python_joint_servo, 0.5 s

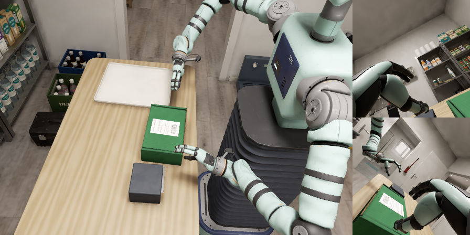R joints 65 70 -97 102 5 37 45, 407 -144 174, 4 56 -83, 22 80 55, 60, tips 13 3 104, 18 76 105, 4 75 106. L joints 9 57 -65 120 77 73 -66, 378 183 160, 83 -33 -45, -51 -12 -85, 60, tips 13 -3 105, 18 -75 106, 3 -75 105. Torso joints 342. Base. Camera 444 709 919, -4 -67 -74, -100 -3 8
right.servo_j([1.135, 1.218, -1.692, 1.782, 0.090, 0.640, 0.790])
right.gripper.move(0.060)
right.move_thumb(0.013, 0.003, 0.104)
right.move_index(0.018, 0.076, 0.105)
right.move_middle(0.004, 0.075, 0.106)
left.servo_j([0.163, 0.986, -1.137, 2.087, 1.337, 1.272, -1.151])
left.gripper.move(0.060)
left.move_thumb(0.013, -0.003, 0.105)
left.move_index(0.018, -0.075, 0.106)
left.move_middle(0.003, -0.075, 0.105)
torso.move(0.342)
base.move(0.000, 0.000, 0.000)

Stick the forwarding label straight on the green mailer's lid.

finish()
